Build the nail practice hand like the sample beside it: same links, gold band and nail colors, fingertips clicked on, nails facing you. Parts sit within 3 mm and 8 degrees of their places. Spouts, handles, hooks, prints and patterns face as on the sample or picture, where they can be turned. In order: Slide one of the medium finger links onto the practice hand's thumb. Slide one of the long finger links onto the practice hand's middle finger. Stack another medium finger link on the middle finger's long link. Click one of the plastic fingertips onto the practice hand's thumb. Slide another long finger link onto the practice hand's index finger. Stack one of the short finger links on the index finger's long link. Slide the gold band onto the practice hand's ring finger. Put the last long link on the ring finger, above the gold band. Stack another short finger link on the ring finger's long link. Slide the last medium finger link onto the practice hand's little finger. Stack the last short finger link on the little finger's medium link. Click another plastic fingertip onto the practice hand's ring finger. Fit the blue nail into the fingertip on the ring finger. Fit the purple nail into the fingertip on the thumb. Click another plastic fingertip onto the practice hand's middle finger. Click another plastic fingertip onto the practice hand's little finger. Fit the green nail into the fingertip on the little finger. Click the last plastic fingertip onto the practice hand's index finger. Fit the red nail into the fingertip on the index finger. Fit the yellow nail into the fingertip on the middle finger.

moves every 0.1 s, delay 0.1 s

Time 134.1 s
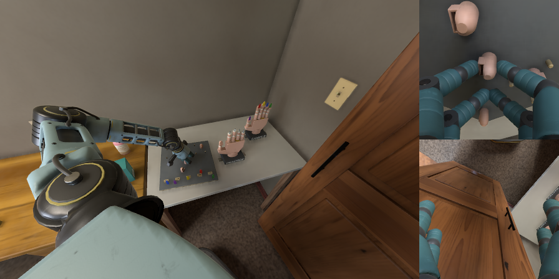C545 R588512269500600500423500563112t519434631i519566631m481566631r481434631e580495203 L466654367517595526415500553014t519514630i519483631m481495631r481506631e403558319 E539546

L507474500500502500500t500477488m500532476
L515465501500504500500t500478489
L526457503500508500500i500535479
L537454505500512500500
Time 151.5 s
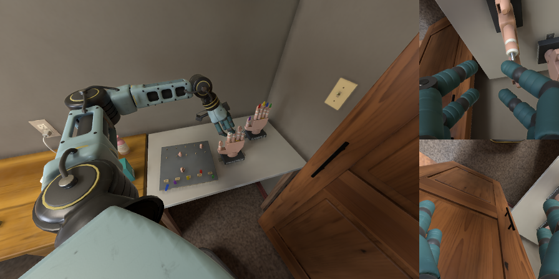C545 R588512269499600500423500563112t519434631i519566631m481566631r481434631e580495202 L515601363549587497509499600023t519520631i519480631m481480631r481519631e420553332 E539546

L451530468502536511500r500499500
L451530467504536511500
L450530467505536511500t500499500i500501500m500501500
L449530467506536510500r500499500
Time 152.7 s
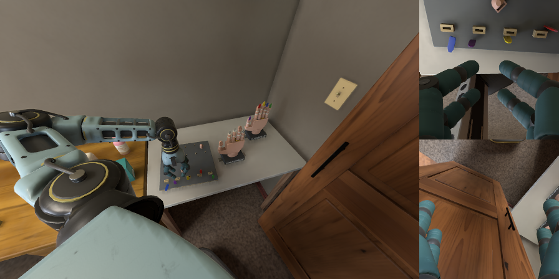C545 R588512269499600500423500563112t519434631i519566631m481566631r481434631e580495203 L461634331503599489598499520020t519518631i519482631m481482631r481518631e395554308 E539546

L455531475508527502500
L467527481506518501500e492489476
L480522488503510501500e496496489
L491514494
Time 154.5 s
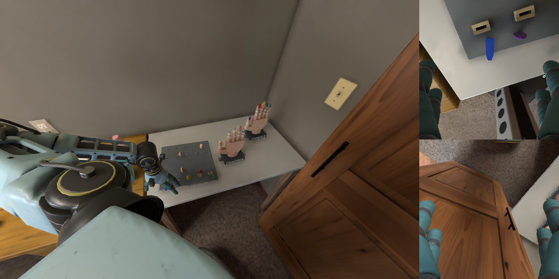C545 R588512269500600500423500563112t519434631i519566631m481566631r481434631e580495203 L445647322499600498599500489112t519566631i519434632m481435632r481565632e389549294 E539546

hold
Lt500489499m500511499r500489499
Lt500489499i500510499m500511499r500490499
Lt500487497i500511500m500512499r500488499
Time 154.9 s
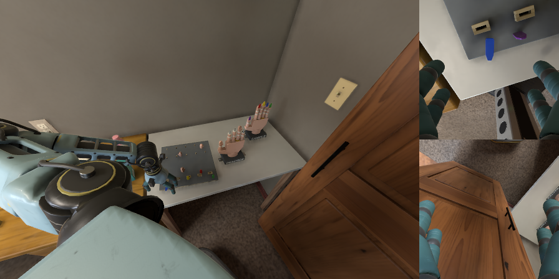C545 R588512269500600500423500563112t519434631i519566631m481566631r481434631e580495203 L445647322499600498599500489092t519554631i519445631m481446631r481554631e389549294 E539546

Lt500487492i500512496m500513494r500488494
Lt500483484i500512489m500514487r500486488
Lt500485484i500515484m500517483r500483483
Lt499488487i500515484m500514485r500486485
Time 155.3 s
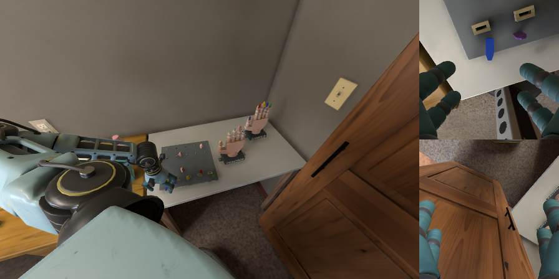C545 R588512269500600500423500563112t519434631i519566631m481566631r481434631e580495203 L445647322499600498599500489059t519535620i519459626m481461624r481539624e389549294 E539546

Lt500491492i500512488m500510489r500489489
Lt500492496i500509491m500508493r500492493
Lt500492498i500509495m500508496r500492496
Lt500495499i500509497m500508498r500492497
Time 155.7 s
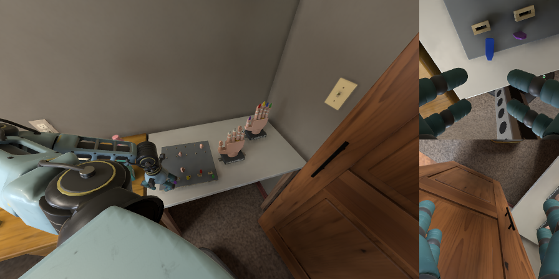C545 R588512269500600500423500563112t519434631i519566631m481566631r481434631e580495203 L445647322499600498599500489033t519523610i519474611m481475611r481525611e389549294 E539546

Lt500497499i500502499m500501499r500499499
Lt500494497i500505496m500505496r500495496
Lt500499499i500503498m500503498r500497498
Lt500497499i500507497m500507497r500493497
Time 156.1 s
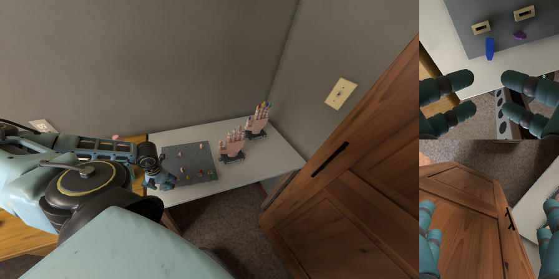C545 R588512269500600500423500563112t519434631i519566631m481566631r481434631e580495203 L445647322499600498599500489020t519517608i519480608m481480608r481520608e389549294 E539546

Lt500502502i500501502m500501502r500499502
Lt500499500i500501500m500501500r500499500
Lt500502501i500499502m500498502r500502502
L499502499i500499501r500501501
L500508498
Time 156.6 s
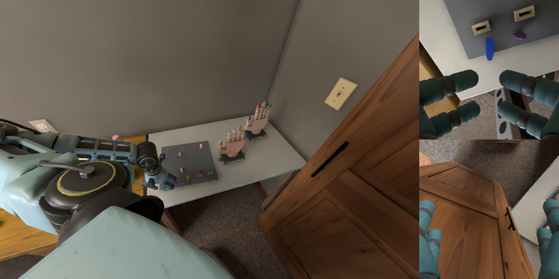C545 R588512269500600500423500563112t519434631i519566631m481566631r481434631e580495203 L445647322499600498599500489018t519517608i519483608m481483608r481517608e389549294 E539546

L500514498500500499500
L500518498
L500519499
L500519499
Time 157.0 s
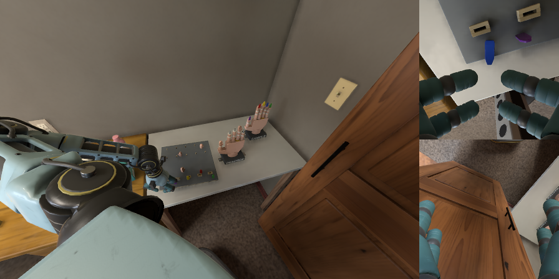C545 R588512269500600500423500563112t519434631i519566631m481566631r481434631e580495203 L445652322500600498599500489019t519518609i519482609m481482609r481518609e390550297 E539546

L500519499
L500519499
L500517499
L500515499
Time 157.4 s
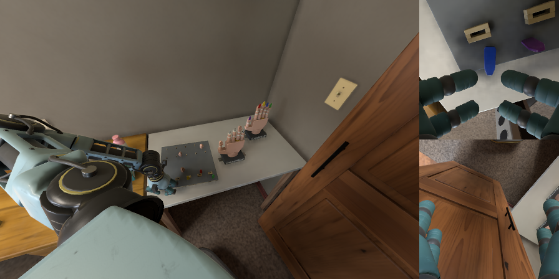C545 R588512269500600500423500563112t519434631i519566631m481566631r481434631e580495203 L445659322500600498599500489020t519518609i519482609m481482609r481518609e392552302 E539546

L500511498
L500508498
L500504499
hold
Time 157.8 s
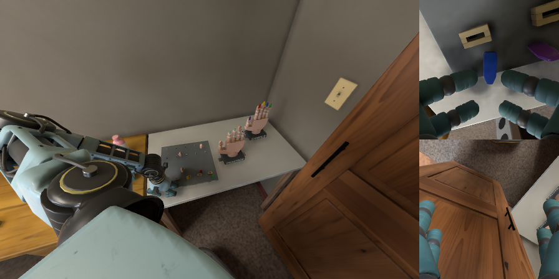C545 R588512269500600500423500563112t519434631i519566631m481566631r481434631e580495203 L445663322500600498599500489020t519518609i519482609m481482609r481518609e394553306 E539546

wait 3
L501500499
hold
hold
Lt500495500i500505500m500505500r500495500
hold
Lr500495500
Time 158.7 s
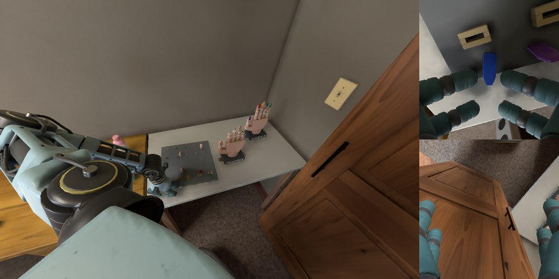C545 R588512269500600500423500563112t519434631i519566631m481566631r481434631e580495203 L445663322500600498599500489016t519516609i519483609m481484609r481516609e394553306 E539546

Lt500495500i500505500m500505500r500495500
L500500499m500505500r500495500
Lt500495500i500504500m500505500r500495500
Lt500495500i500504500m500505500r500495500
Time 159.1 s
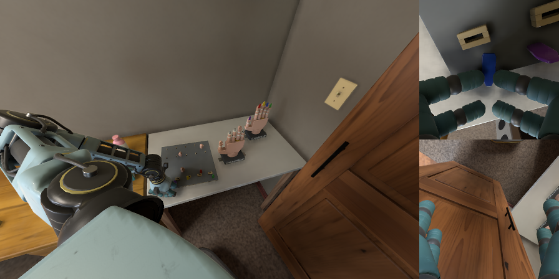C545 R588512269500600500423500563112t519434631i519566631m481566631r481434631e580495203 L445663322500600498599500489006t519510609i519488608m481490609r481510609e394553306 E539546

Lt500500501i500500501m500505500r500495500
Lt500501500m500501500r500499500
Lt500499499i500503498m500501498r500499498
Lt500497498i500505498m500503497r500497497
hold
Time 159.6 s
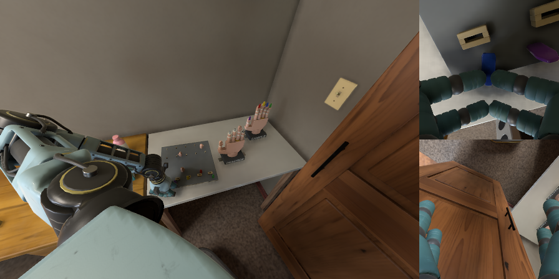C545 R588512269500600500423500563112t519434631i519566631m481566631r481434631e580495203 L445663322500600498599500489003t519509608i519490608m481493609r481507609e394553306 E539546

L500500499
L500498499
L500495499
L500490499
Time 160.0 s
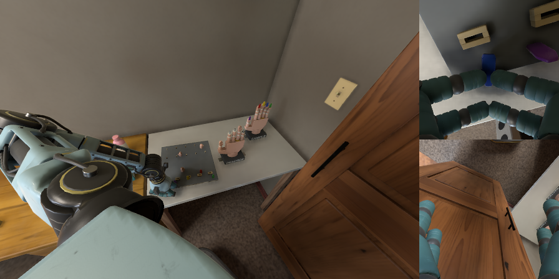C545 R588512269500600500423500563112t519434631i519566631m481566631r481434631e580495203 L445663322500600498599500489002t519509609i519490609m481494608r481506608e394553306 E539546

L500485499
L499480499e491495483
L500476498
L500476499
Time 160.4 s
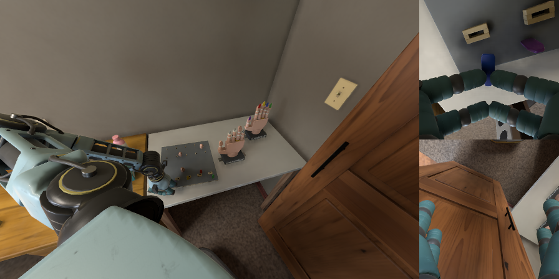C545 R588512269500600500423500563112t519434631i519566631m481566631r481434631e580495203 L445658322500600498599500489002t519508609i519490610m481494608r481506608e392552302 E539546

L500479499
L500486499
L500493499
Lt500497499i500505496
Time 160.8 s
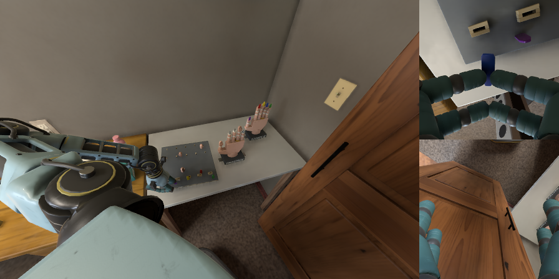C545 R588513269500600500423500563112t519434631i519566631m481566631r481434631e580495203 L445651322500600498599499489002t519508609i519490610m481494608r481506608e390550297 E539546

hold
hold
L504491500500502500500i500506495m500503498r500497498
L508483502498505501500
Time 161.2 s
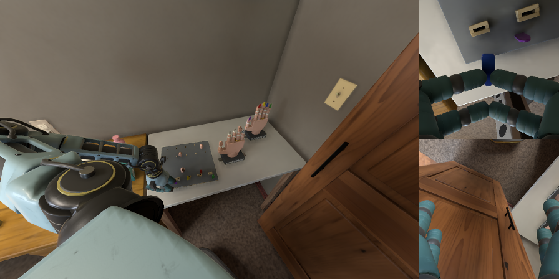C545 R588513269500600500423500563112t519434631i519566631m481566631r481434631e580495203 L445651322500600498599500489002t519509609i519490609m481494608r481506608e390550297 E539546

L514477505495510501500
L518477507492515502500
L520479508490518502500
L519482508489520503500
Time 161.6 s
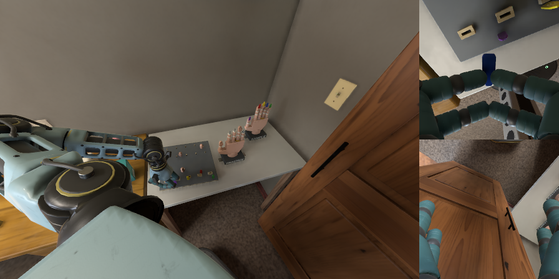C545 R588513269500600500423500563112t519434631i519566631m481566631r481434631e580495203 L450644324498600492597500476002t519509610i519490609m481494608r481506608e391551299 E539546

L518485508489520504500
L518486508489520505500
L517486508490520506500
L518486508490520506500
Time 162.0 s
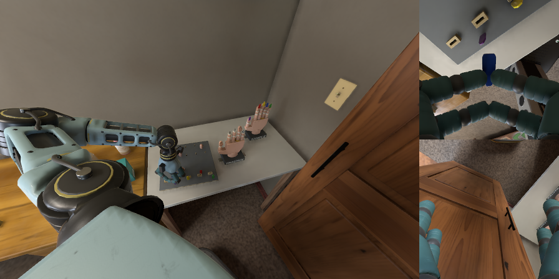C545 R588513269500600500423500563112t519434631i519566631m481566631r481434631e580495203 L456638327490597480589500454002t519509610i519490608m481494608r481506608e396554309 E539546

L518486509491520506500t500496497i500505497
L519486509491520507500
L519486509491520508500
L519486509492520508500
